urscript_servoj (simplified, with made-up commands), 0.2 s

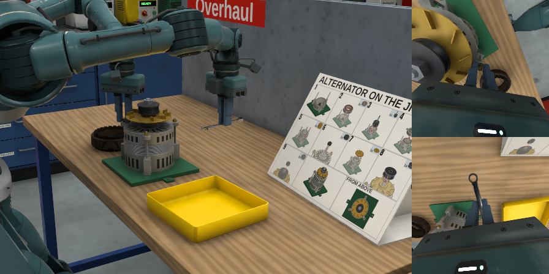R joints 100 18 -109 69 -75 79 -144, 557 -98 148, -1 0 -100, 20 -98 0, 9. L joints 107 31 -112 123 -84 71 135, 344 89 132, -1 0 -100, -73 69 1, 14. Torso joints 406. Base. Camera -105 -1289 547, 43 85 -31, 89 -45 1
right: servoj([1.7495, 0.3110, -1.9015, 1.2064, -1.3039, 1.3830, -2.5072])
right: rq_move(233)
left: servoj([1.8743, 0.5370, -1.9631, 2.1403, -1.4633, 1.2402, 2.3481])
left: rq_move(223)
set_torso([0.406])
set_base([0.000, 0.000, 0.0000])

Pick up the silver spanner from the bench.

right: rq_move(255)
left: servoj([1.8743, 0.5373, -1.9630, 2.1409, -1.4636, 1.2403, 2.3494])
left: rq_move(251)
